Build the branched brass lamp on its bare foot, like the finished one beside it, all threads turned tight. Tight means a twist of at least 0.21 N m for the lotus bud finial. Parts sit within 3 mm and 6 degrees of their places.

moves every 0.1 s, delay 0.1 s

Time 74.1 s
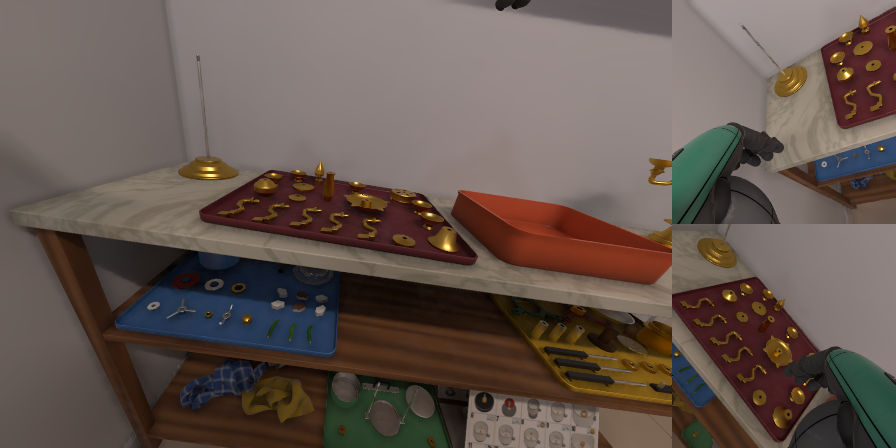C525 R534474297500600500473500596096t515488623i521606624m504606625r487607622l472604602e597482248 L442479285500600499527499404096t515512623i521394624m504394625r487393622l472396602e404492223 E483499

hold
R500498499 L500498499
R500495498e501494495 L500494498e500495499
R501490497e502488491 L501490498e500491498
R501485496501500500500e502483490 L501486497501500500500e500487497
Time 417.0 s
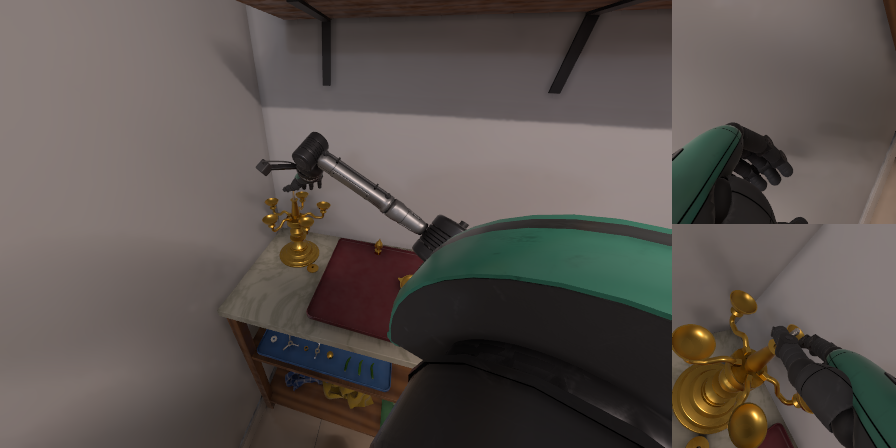C535 R479587394506600504472498596028t562600576i526638602m504646609r483636606l458616592e554572334 L415658232500600494569496427039t515480624i521426625m504426626r488425622l472424609e481598150 E454534

Rt493479513i491445527m499432514r502455516l503480512
Rt481466512i493423519m501406480r505415496l511441508
Rt469458500i498433504m503428453r506419458l516426479
Rt471464492i501463497m502470457r505455448l513448458
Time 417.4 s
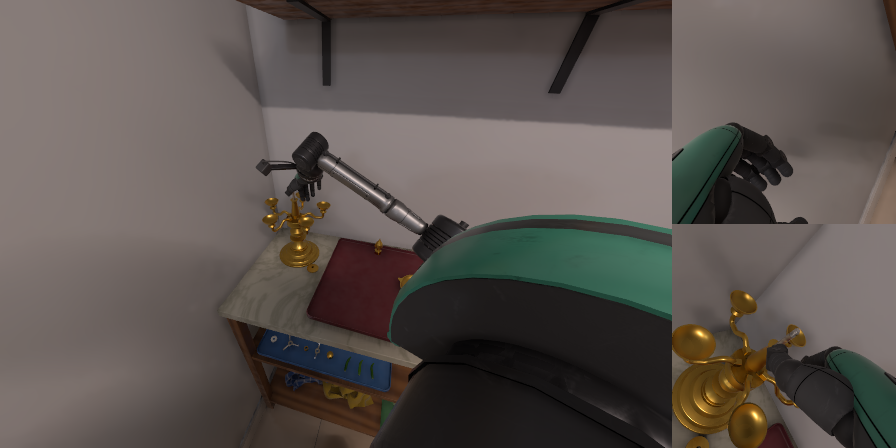C535 R479587394506600504472498596000t551581589i517586628m504574619r485585619l465590603e554572334 L415658232500600494569496427039t515480624i521426625m504426626r488425622l472424609e481598150 E454534

Rt483478493
Rt493492497i500497499m500499494
Rt498498499r500500497l501500496
R503504498499501502500t498498499i500498499
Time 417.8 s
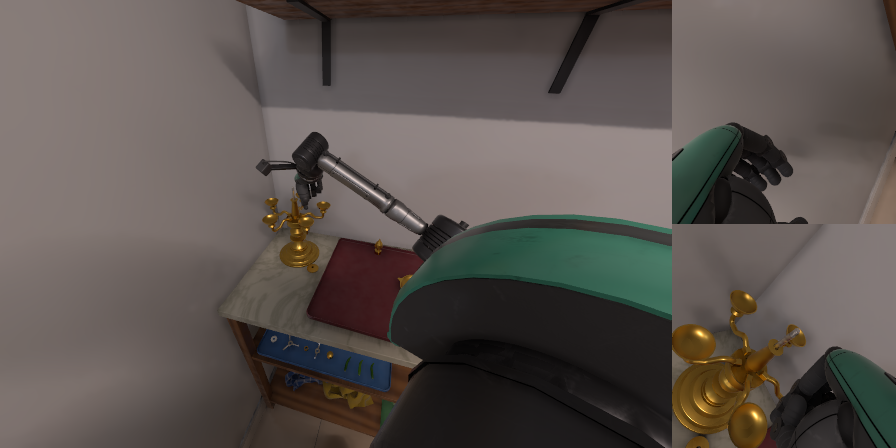C535 R479587394506600504472498596000t524546582i517550625m506544576r490540567l477538562e554572334 L415658232500600494569496427039t515480624i521426625m504426626r488425622l472424609e481599150 E454534

R510512492497504505500t498498499
R518521486495507508500t498499499i500498500e529503488
R524529482493510511500i500498500
R525536480493513512500i500499500
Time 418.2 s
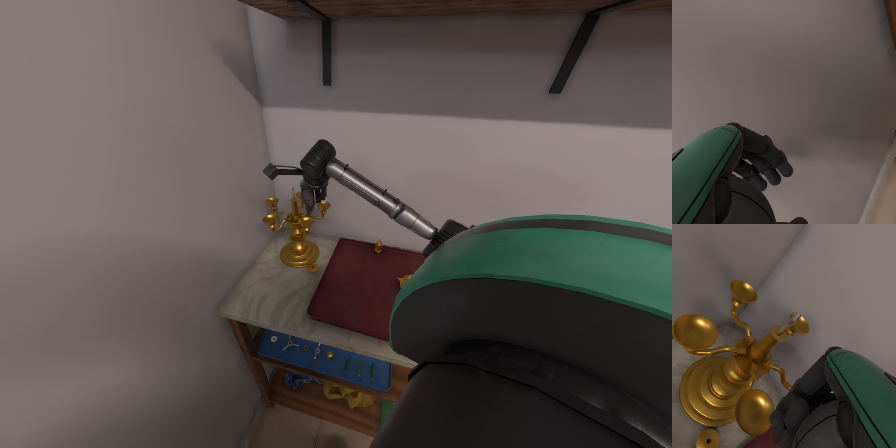C535 R483592391500600500477500597000t522544581i517548624m506544575r490540566l478538560e561574331 L415658232500600494569496427039t515480624i521426625m504426626r488425622l472424609e482599150 E454534

R522542480495516510500i500501500
R515546483499519507500
R506550488504521503500
R499551495506522500500i500502501
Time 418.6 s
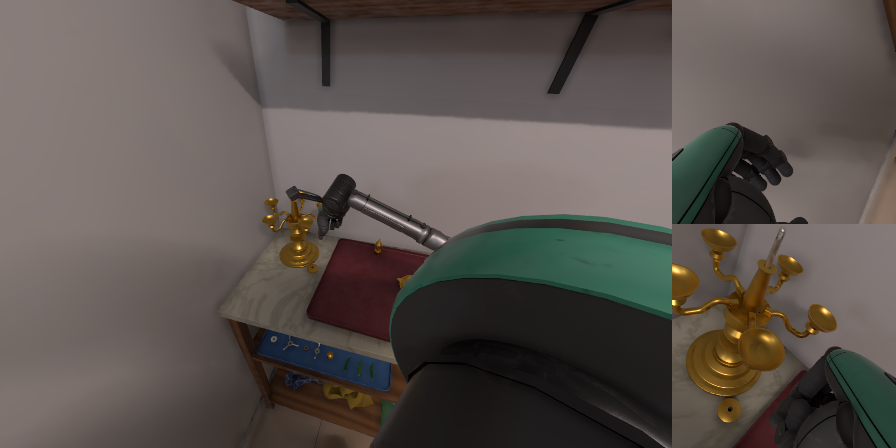C535 R491609383484599496500504600000t521544580i518546624m506544575r490540566l478538560e573579321 L415658232500600494569496427039t515480624i521426625m504426626r488425622l472424609e481599150 E454534

R494549501505523501500i500502501
R491544507504521503500
R489537511502518505500
R490528512501514505500
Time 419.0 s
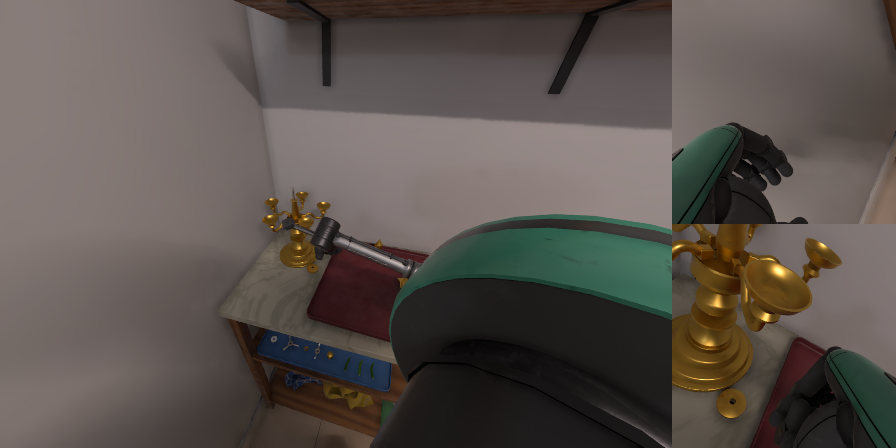C535 R490630384482598508532498595000t521544580i518548624m506544575r490540566l478538560e566591315 L415658232500600494569496427039t515480624i521426625m504426626r488425622l472424609e481599150 E454534

R493520510501511504500e482509499
R495513506500507503500
R498505503
hold
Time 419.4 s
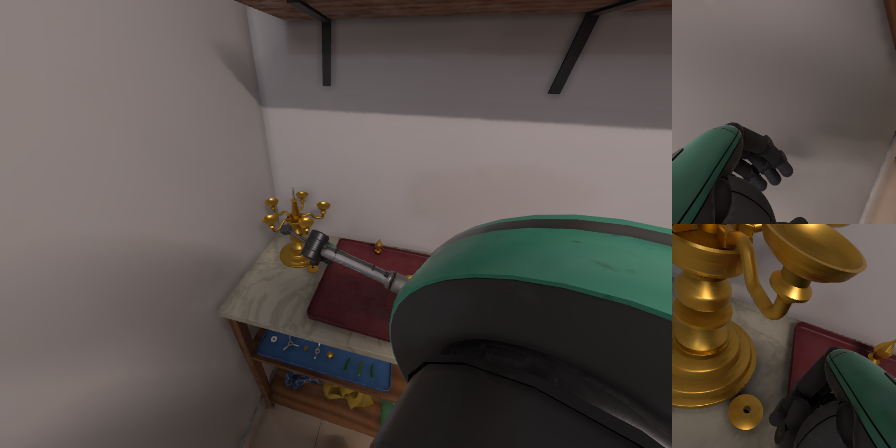C535 R486639388477597512547500588000t521544580i518548625m506544575r490540566l478538560e558595314 L415658232500600494569496427039t515480624i521426625m504426626r488425622l472424609e481599150 E454534

hold
hold
R500500500
R499501501
R495507508
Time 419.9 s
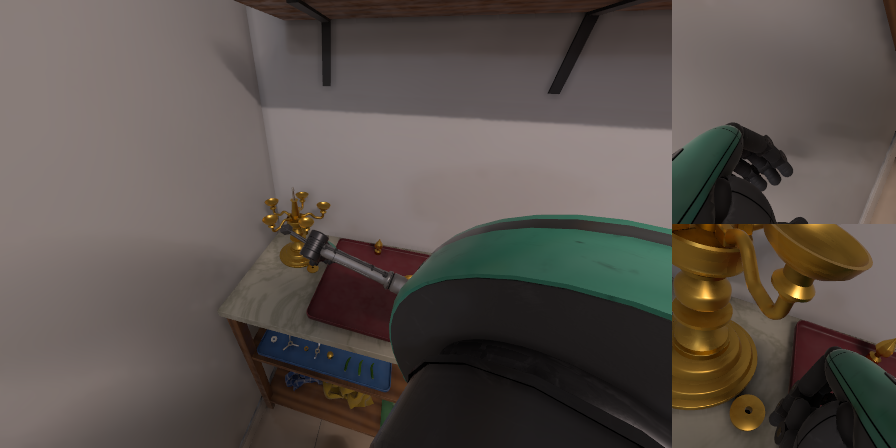C535 R486639388477597512548500588000t521544580i518548625m506544575r490540566l478538560e558595314 L415658232500600494569496427039t515480624i521426625m504426626r488425622l472424609e481599150 E454534

R491513514
R491515514
R494514510501500500500
R497512505
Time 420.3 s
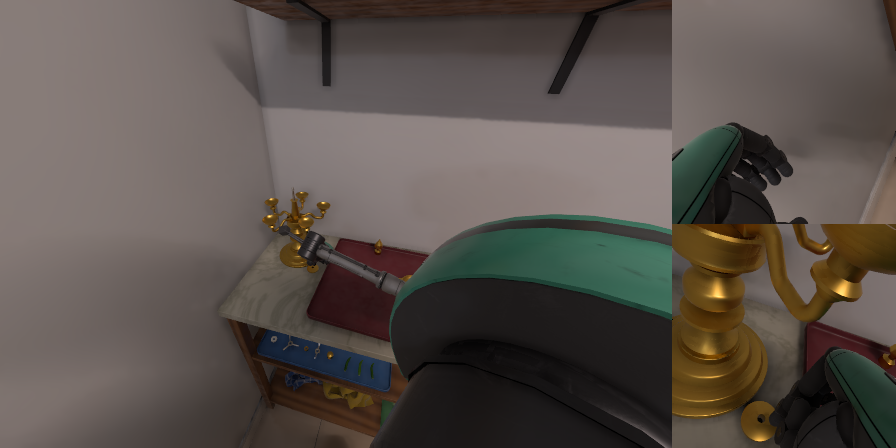C535 R483644393477597512548501588000t521544580i518548625m506544575r490540566l478538560e553596315 L415658232500600494569496427039t515480624i521426625m504426626r488425622l472424609e481599150 E454534

R499510501
R500505500
hold
Ri499501500
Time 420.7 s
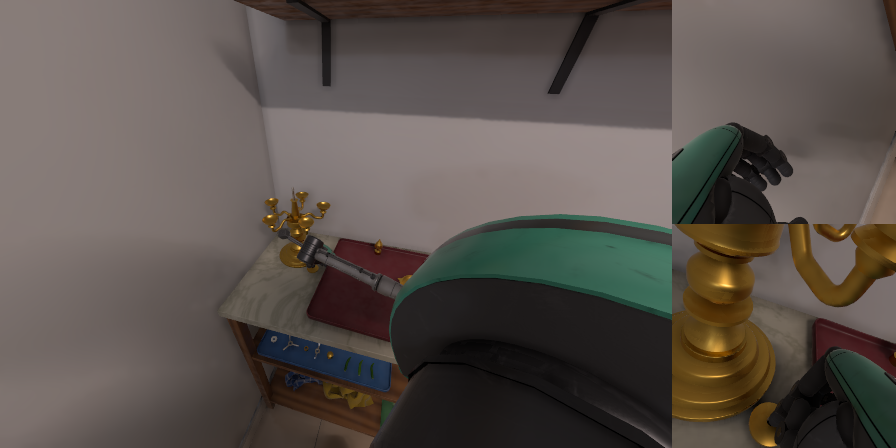C535 R482648394477596513548500588000t521544580i518547624m506544575r490540566l478538560e551597315 L415658232500600494569496427039t515480624i521426625m504426626r488425622l472424609e481599150 E454534

hold
hold
R498501498
R495500495
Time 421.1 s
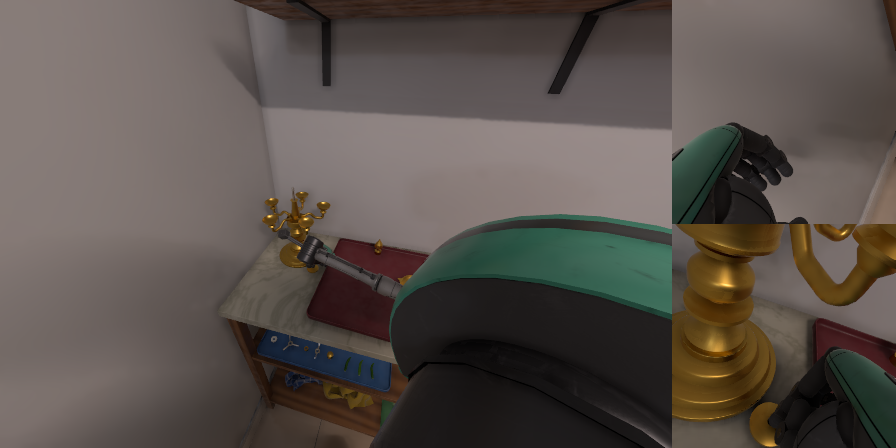C535 R482648394477596513548500588000t521544580i517546624m506544575r490540566l478538560e551597315 L415658232500600494569496427039t515480624i521426625m504426626r488425622l472424609e481599150 E454534

R491500493i499503501
R488500491
R486500490i499503501
R487501490
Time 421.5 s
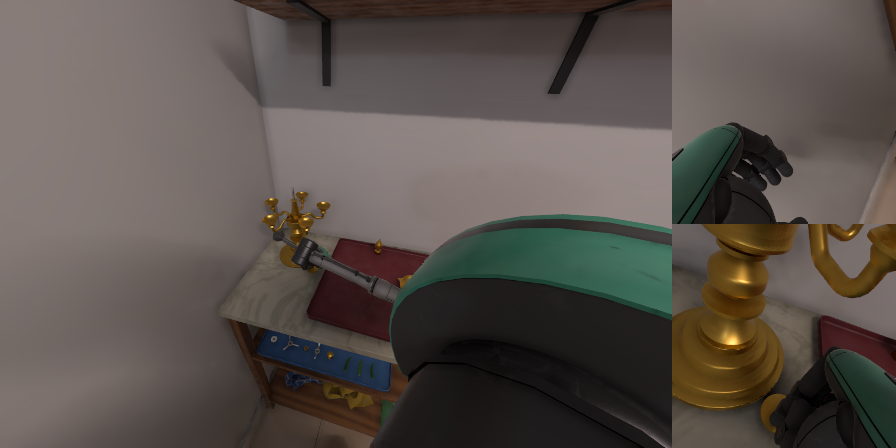C535 R478648391477597513548500588000t521544580i517548625m506544575r490540566l478538560e549598314 L415658232500600494569496427039t515480624i521426625m504426626r488425622l472424609e481599150 E454534

R490500493i499500500
R493500495i500499500
hold
hold
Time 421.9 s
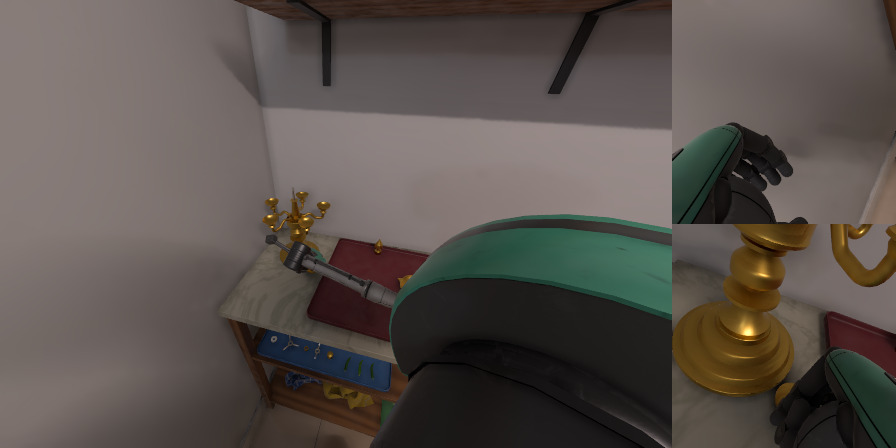C535 R474648388477597513548500588000t521544580i517548625m506544575r490540566l478538560e546599313 L415658232500600494569496427039t515480624i521426625m504426626r488425622l472424609e481599150 E454534

R500499500
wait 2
R503498502504500498500
R507496504508500495500
R511495506510500494500e509497503
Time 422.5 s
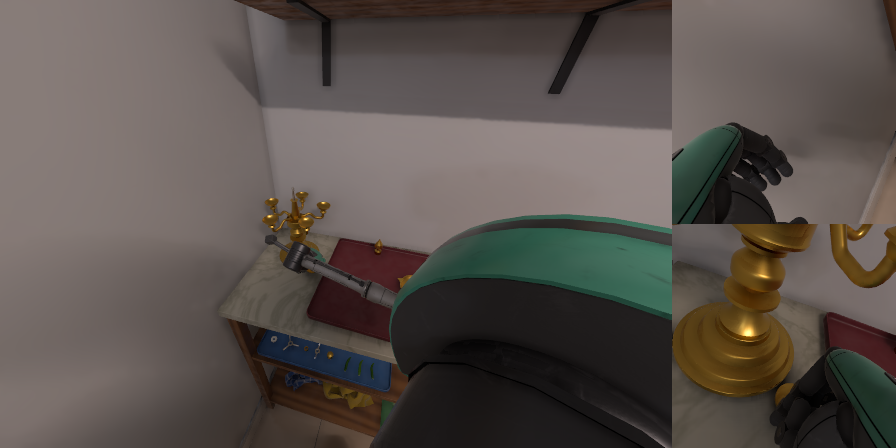C535 R475648388478596515548497588000t521544580i517548625m506544575r490540566l478538560e546599313 L415658232500600494569496427039t515480624i521426625m504426626r488425622l472424609e481599150 E454534

R514496509510500495500
R516498513506500497500
R517499516
R518500517
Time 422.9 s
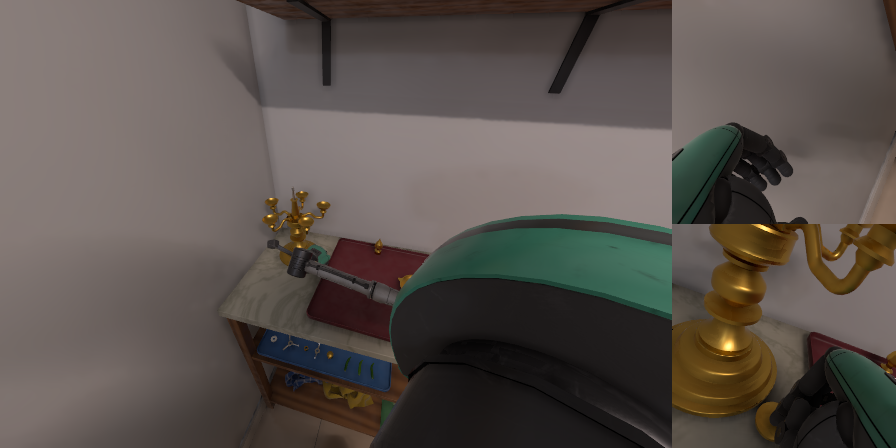C535 R479646392485595526547483587000t521544580i517548625m506544575r490540566l478538560e550598314 L415658232500600494569496427039t515480624i521426625m504426626r488425622l472424609e481599150 E454534

R516502516
R511506510
R505510504
R500510500
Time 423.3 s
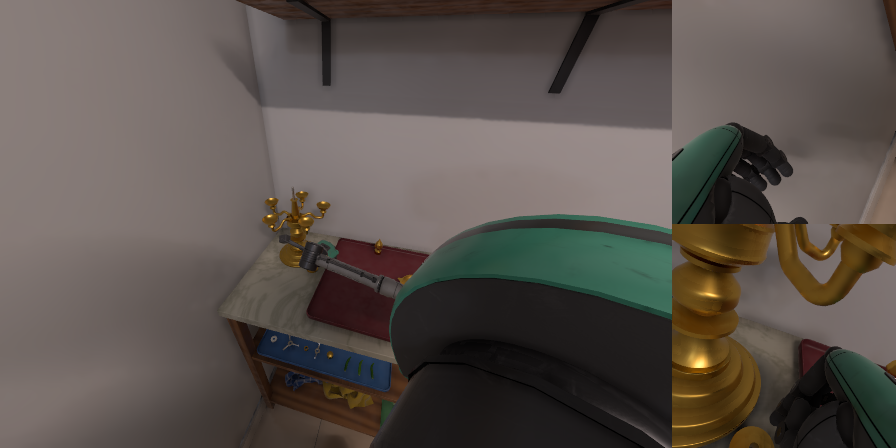C535 R487647399485595527547483587000t521544580i517548625m506544575r490540566l478538560e552596315 L415658232500600494569496427039t515480624i521426625m504426626r488425622l472424609e481598150 E454534

R496507497
R493504494
R492501492
R492500491i500499500
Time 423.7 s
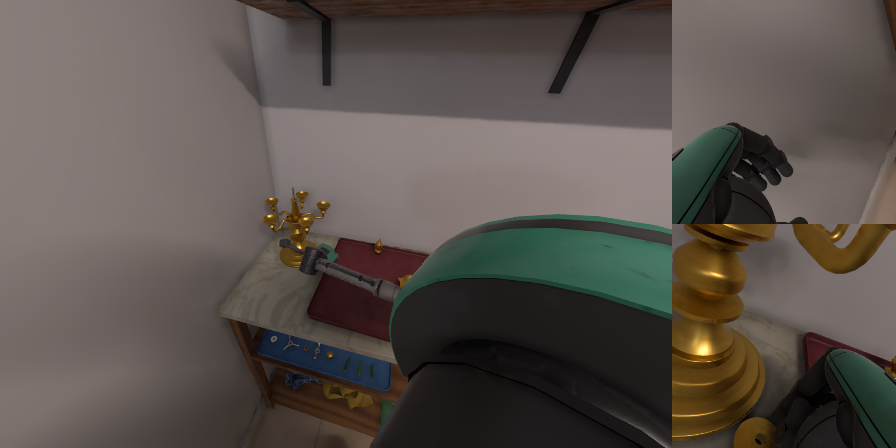C535 R486650398485595527547483587000t521544580i517549625m506544575r490540566l478538560e551597314 L415658232500600494569496427039t515480624i521426625m504426626r488425622l472424609e481598150 E454534

R492500491
R491500491
R491499492
R492499492
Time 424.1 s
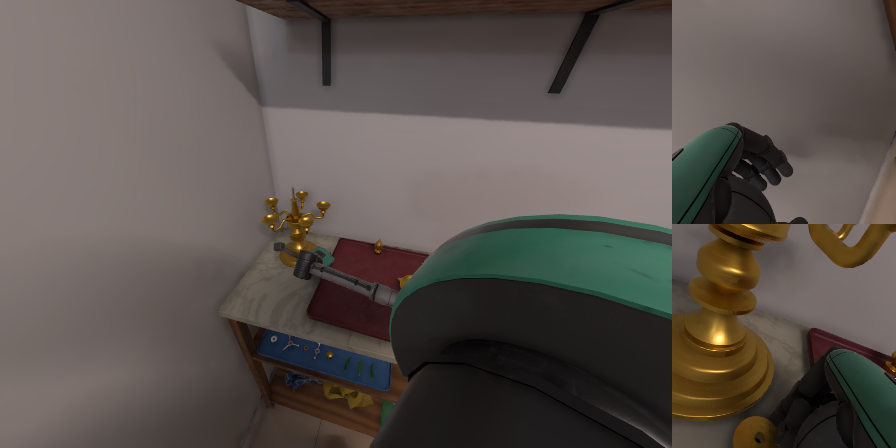C535 R482651394485595527547483587000t521544580i517547624m506544575r490540566l478538560e549599313 L415658232500600494569496427039t515480624i521426625m504426626r488425622l472424609e481599150 E454534

R492500493
R494500495
Re500498502
hold
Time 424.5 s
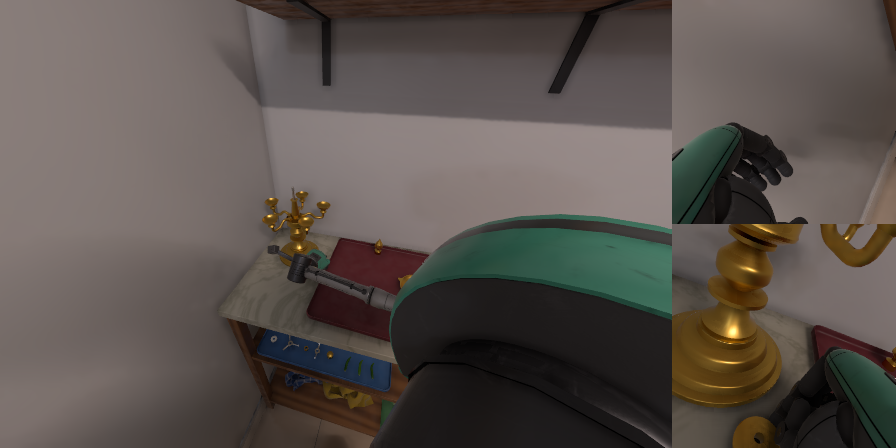C535 R479650391485595527547483587000t521544580i517547624m506544575r490540566l478538560e548600312 L415658232500600494569496427039t515480624i521426625m504426626r488425622l472424609e481599150 E454534

hold
hold
hold
R501492501
R501484501
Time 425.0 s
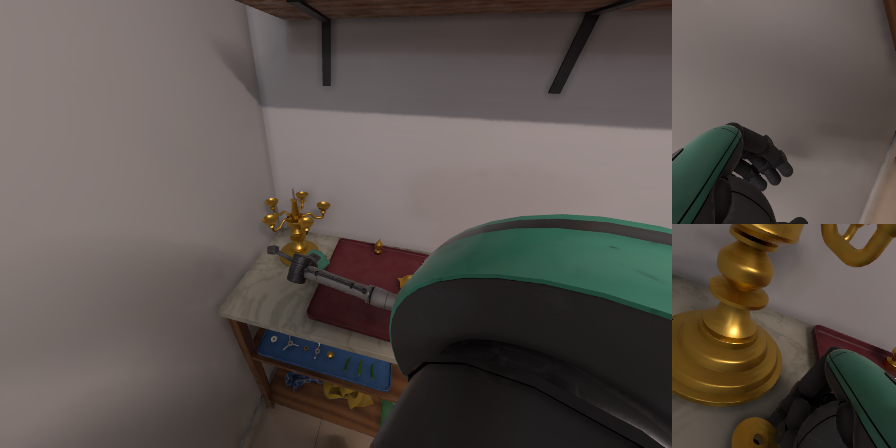C535 R479651391485595527547483587000t521544580i517547624m506544575r490540566l478538560e548599313 L415658232500600494569496427039t515480624i521426625m504426626r488425622l472424609e481599150 E454534

R497478497
R492477492
R490479491
R492484492
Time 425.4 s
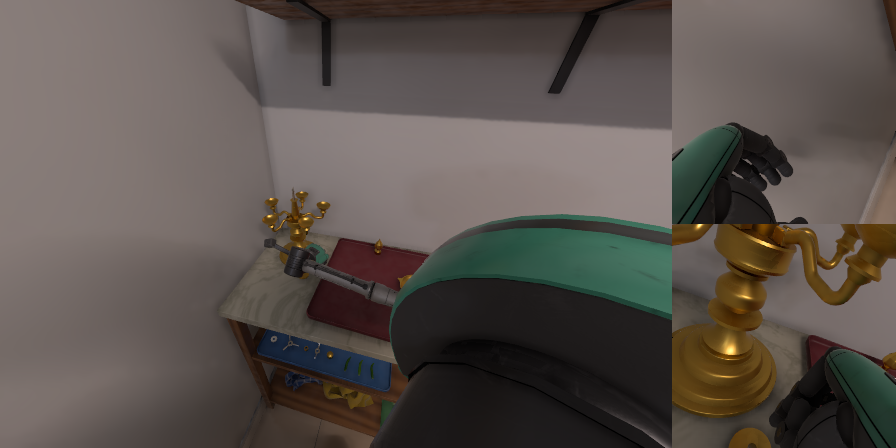C535 R478642390485595527547483587000t521544580i517547624m506544575r490540566l478538560e549598314 L415658232500600494569496427039t515480624i521426625m504426626r488425622l472424609e481599150 E454534

R496491496
R499497499
hold
hold
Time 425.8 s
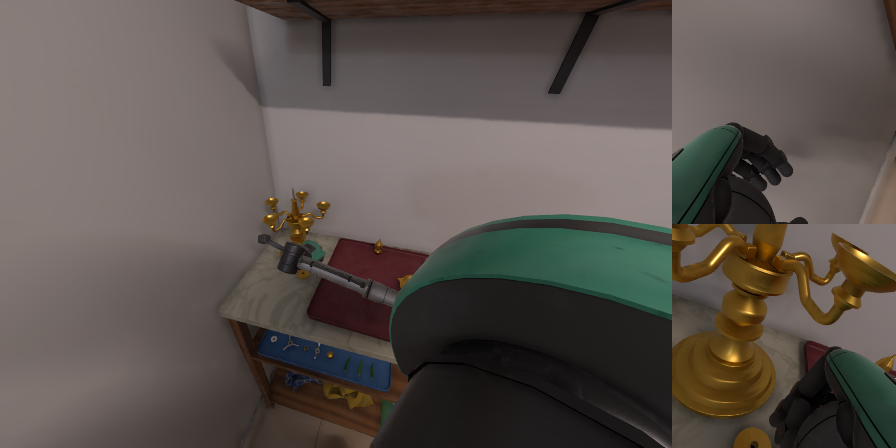C535 R476638388485595527547483587000t521544580i517547624m506544575r490540566l478538560e548598314 L415658232500600494569496427039t515480624i521426625m504426626r488425622l472424609e481599150 E454534

Rt500500502i499504501
Rt499499517i498518504
Rt497482538i497533505
Rt495454540i498550500
Rt496450523i500541496l501501500
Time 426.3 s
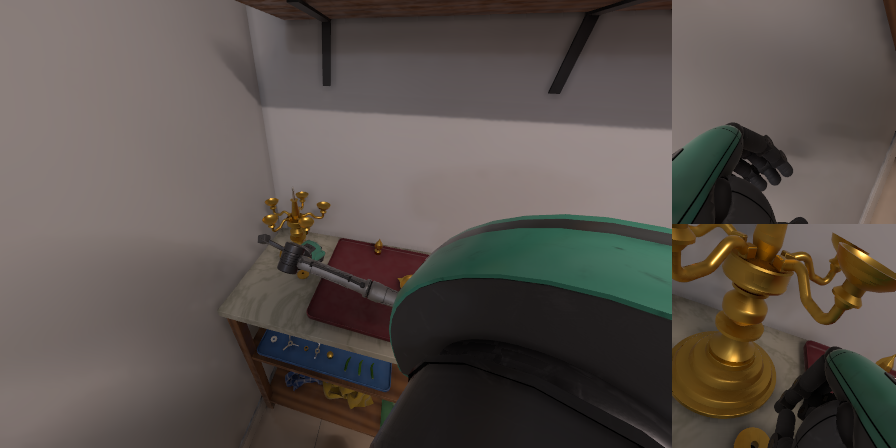C535 R476638388485595527547483587007t519535610i515571629m506544575r490540566l478538560e548598314 L415658232500600494569496427039t515480624i521426625m504426626r488425622l472424609e481599150 E454534

Rt498463504i501526495
hold
Rt499493499i500506498
hold
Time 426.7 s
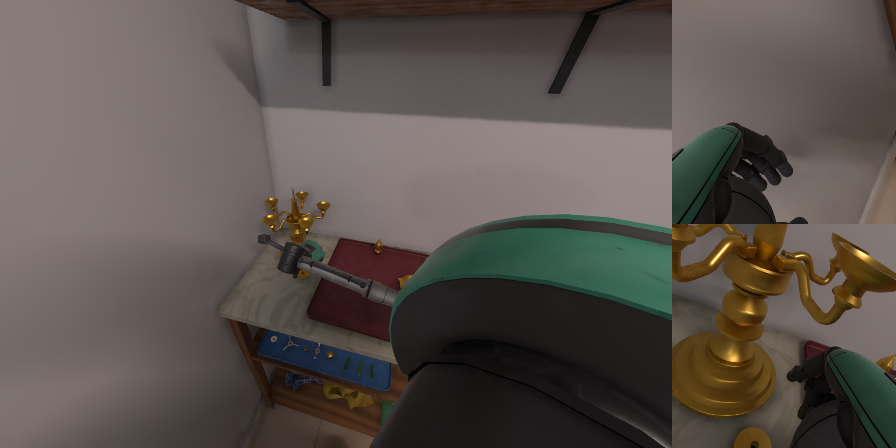C535 R476638388485595527547483587068t516490624i516603625m506544575r490540566l478539560e548598314 L415658232500600494569496427039t515480624i521426625m504426626r488425622l472424609e481599150 E454534

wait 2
R500500499500501500500t500506502i499495501
R500501498500503501500t500512502i499489501
R499503497499504502500t500513501i500489500
R500503497499505503500t500510500i500493498
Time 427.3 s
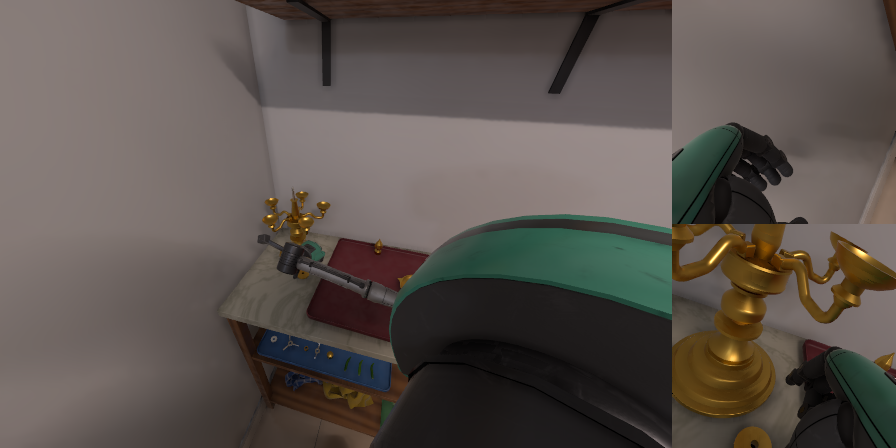C535 R476638388485595527549483586062t515493624i515596626m506544575r490540566l479539560e547599314 L415658232500600494569496427039t515480624i521426625m504426626r488425622l472424609e481599150 E454534

R500503497499506503500i500493490
R500504496499506503500t500503497i501489483
R500505496498506503500t500507492i501491485
R500505495498507504500t501512483i501497492
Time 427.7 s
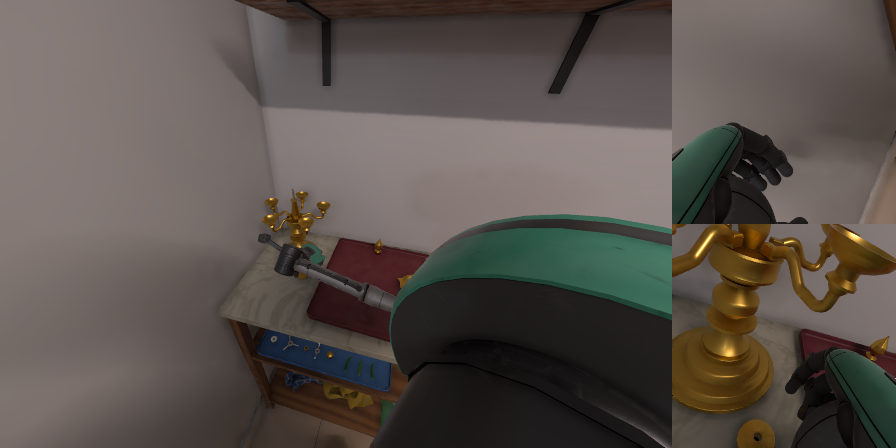C535 R475640386483595527556487582044t515504624i515581616m506544575r490540566l479539560e545600312 L415658232500600494569496427039t515480624i521426625m504426626r488425622l472424609e481599150 E454534

R500504495498508504500t501510490i499501501
R500504495498508504500t499502501i500496498m500500498r500500498l500500498
R500504496498507503500t499498500i500499499m500500499r500499500l500500499e496501499
R500505496499506503500t499499498i500501500r500500501
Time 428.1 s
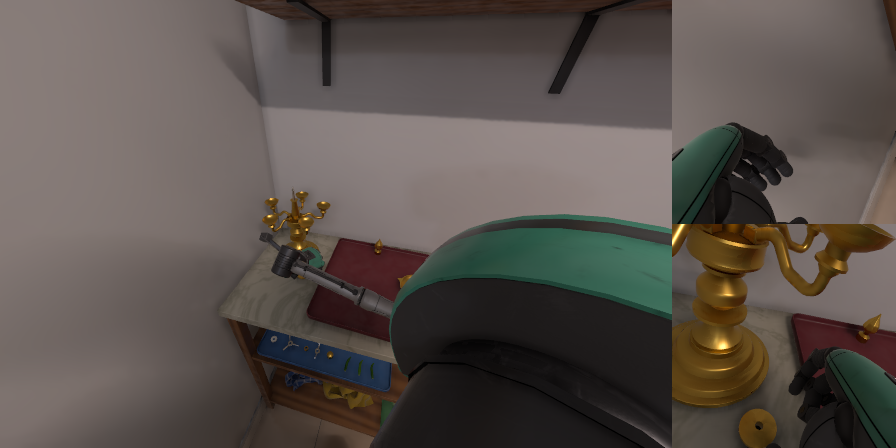C535 R475642384480595526565493575030t516515613i516578609m506544574r490540566l478539560e543602310 L415658232500600494569496427039t515480624i521426625m504426626r488425622l472424609e481599150 E454534

R500504497499505503500t500504494i500498499m500500499r500500499l501500499
R500503497499505502500t501502495i500501500m500500501r500501500l501500501
R500502498499504502500t500500499i500499499m500500501
R499502498499503502500t501499498i500502500r500500501l500500501
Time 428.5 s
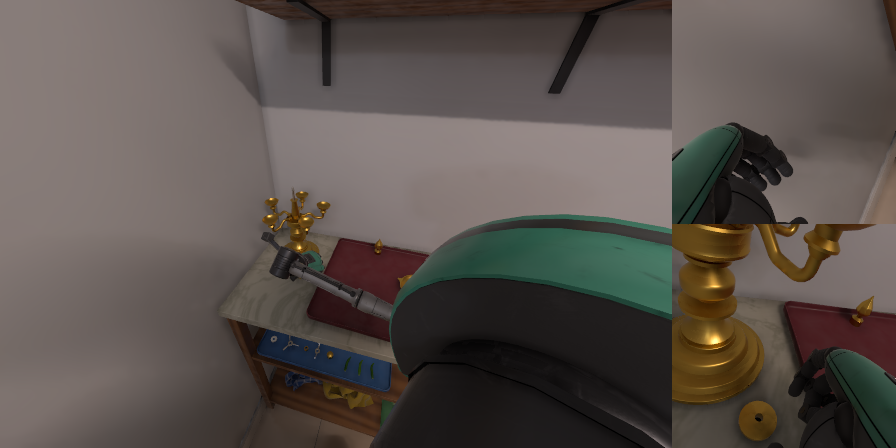C535 R475644383479594526571497570028t515516610i516576608m506544573r490540565l479539559e542602309 L415658232500600494569496427039t515480624i521426625m504426626r488425622l472424609e481599150 E454534

R499502498499503502500
R500501498t500500498
hold
R500500500500501500500
